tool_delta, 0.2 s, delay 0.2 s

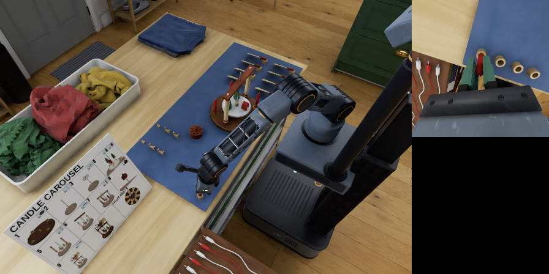R -17 994 489, -24 97 1, 5 0 100, 13. Base. Camera 1083, 0 81 59, 100 0 0

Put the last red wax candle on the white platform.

R505508463499501503487 B500500500
